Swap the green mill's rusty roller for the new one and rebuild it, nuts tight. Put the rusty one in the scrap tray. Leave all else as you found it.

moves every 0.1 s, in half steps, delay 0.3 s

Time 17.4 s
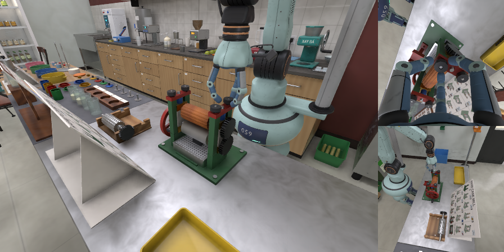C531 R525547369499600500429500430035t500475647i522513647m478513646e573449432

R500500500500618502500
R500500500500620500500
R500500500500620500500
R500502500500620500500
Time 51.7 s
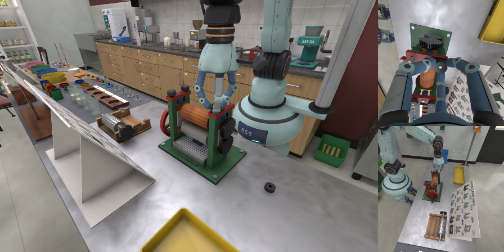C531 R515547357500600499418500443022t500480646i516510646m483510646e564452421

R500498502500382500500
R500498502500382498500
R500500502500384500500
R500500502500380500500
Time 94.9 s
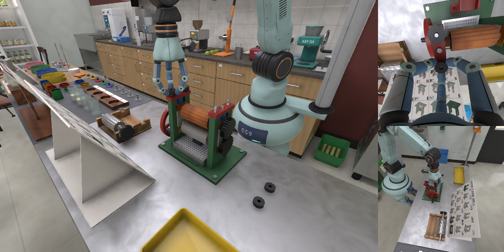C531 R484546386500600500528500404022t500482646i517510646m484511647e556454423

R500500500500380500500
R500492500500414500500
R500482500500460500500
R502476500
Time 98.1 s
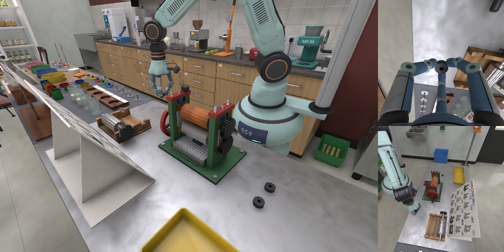C531 R467574445501600500408501460022t500483646i516511646m483512647e535461434

R500548498500534502500
R500532500500516500500
R502522500t500507497i491497497m510494496
R500512500t500502499i497499499m503498499
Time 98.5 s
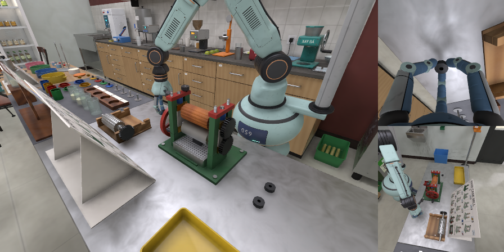C531 R467595445500600500401500515022t500483646i516511646m483512647e524469434

R500506500t500499500i501500500m499500500
Rt500497500i503501500m497502500
R500504500500500500500t500496500i504502500m496503500
Ri503502500
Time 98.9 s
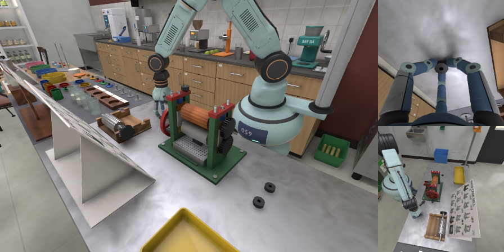C531 R467600444500600500402501522023t500482646i516511647m483512647e522471434

hold
R500498500i503502501m496503502
R500478500500500500500i503502501m496503502
R500452502500506500500t500497500i503502500m494503501
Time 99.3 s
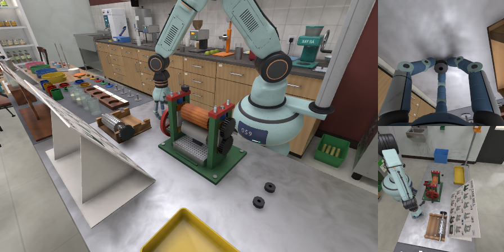C531 R467600444500600500402500522029t500478646i519512646m482513646e521471434

R500422502500526500500t500496501i502501500m497500500
R500400500500548500500i502500500m499499499
R498384500500560500500t500497500m500498499
R498382500500562498500
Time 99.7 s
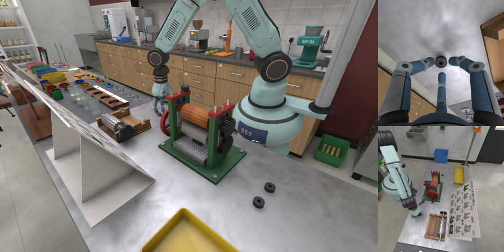C531 R467593445500600500404500527037t500476646i522514647m477516648e525469434

R500382502500562498500t500499500
R500380500500564498500
R503382492500566498500
R510388483500570498500
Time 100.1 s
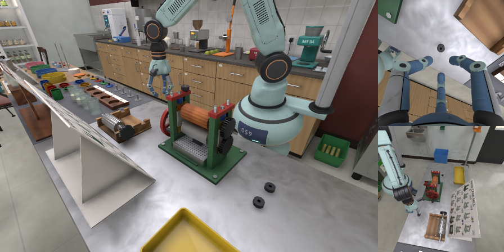C531 R467568445499600500425500566039t500473646i523514647m476514647e538460434

R526418455500572498500
R543448425500574498500
R556474404502570498500
R561492396500568498500
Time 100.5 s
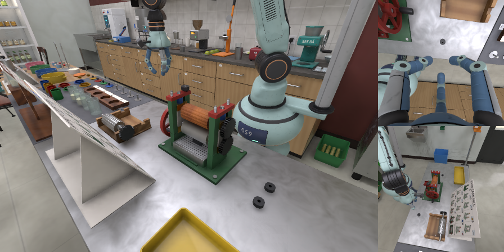C531 R469543442499600499467500594039t500473647i524514647m476514647e549454433

R561500396500564498500
R561500396500564500500
R558500400498562500500
R553502408498556500500
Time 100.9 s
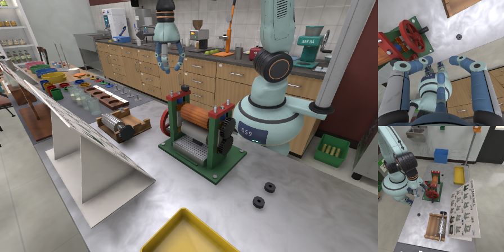C531 R481538421500600500518500598039t500473647i524514647m476514647e562451430

R536512436498546498500
R518520466498532498500
R508516487498516500500
R502506496
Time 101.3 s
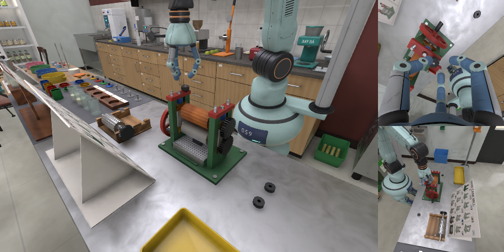C531 R493539401499600501558500581039t500473647i524514647m476514647e569449430

hold
hold
hold
R500512498500500498500
